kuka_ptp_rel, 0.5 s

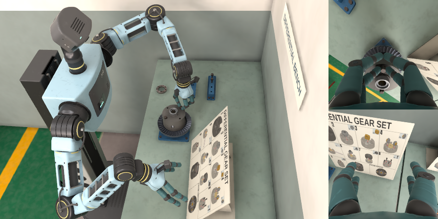R joints 1 44 25 133 -121 90 -86, 469 -340 260, 69 19 -70, 27 -96 0, 112, tips 18 -66 131, 19 65 131, -19 65 132, -19 -66 131. L joints 105 40 -114 109 -82 74 22, 439 136 138, -1 0 -100, 72 -69 -1, 0, tips 19 8 129, 19 -8 129, -19 -12 131, -19 13 131. Torso joints 726. Base. Camera 576 -836 1223, -16 64 -75, 99 14 -8

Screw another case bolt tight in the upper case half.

R: PTP_REL {A1 -0.10, A2 -0.05, A3 0.08, A4 0.11, A5 -0.02, A6 0.01, A7 0.00}
R: GRIP(111.2)
L: PTP_REL {A1 -2.88, A2 -2.75, A3 3.34, A4 -1.33, A5 -1.17, A6 1.44, A7 -60.73}
L: GRIP(2.9)
L: SET_thumb({thumb_x 0.0, thumb_y 4.5, thumb_z 1.1})
L: SET_index({index_x 0.0, index_y -8.0, index_z 2.6})
L: SET_middle({middle_x 0.0, middle_y -7.8, middle_z 2.5})
L: SET_ring({ring_x 0.0, ring_y 7.7, ring_z 2.8})
